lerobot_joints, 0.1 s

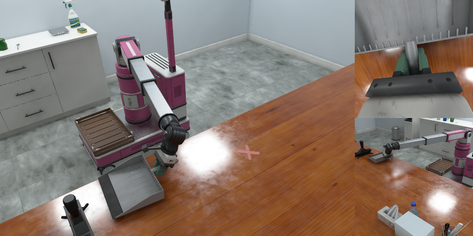R joints -76 92 324 345 -29 -88 -98, 326 1162 799, 49 -6 -87, -11 -99 1, 22. Camera 693 2001 1703, -41 -71 -57, -84 53 -6
{"j1.pos": -75.7, "j2.pos": 92.0, "j3.pos": 324.1, "j4.pos": 344.8, "j5.pos": -29.1, "j6.pos": -88.1, "j7.pos": -98.1, "grip.pos": 23}

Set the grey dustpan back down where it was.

{"j1.pos": -75.9, "j2.pos": 91.4, "j3.pos": 329.6, "j4.pos": 350.2, "j5.pos": -29.7, "j6.pos": -87.2, "j7.pos": -97.5, "grip.pos": 0}
